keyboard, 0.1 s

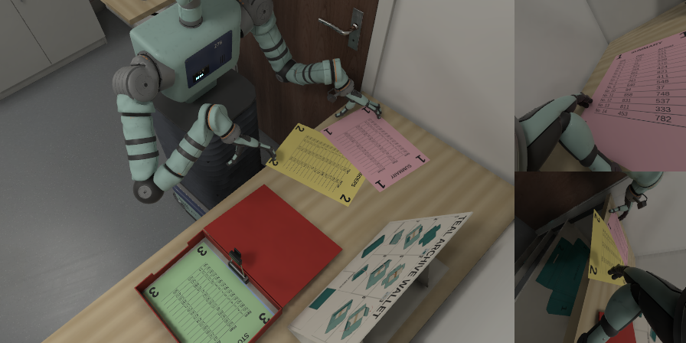R -88 1008 716, 3 90 -43, 98 5 17, 81, tips 13 -31 89, 18 110 90, 3 110 91. L 278 1051 920, 1 98 -21, -99 3 11, 81, tips 12 31 89, 18 -110 89, 3 -110 91. Base. Camera 1048, -6 83 56, 100 7 0

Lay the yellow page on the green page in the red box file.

R> thumb 0 4 4 index -1 -5 4 middle 0 -17 3
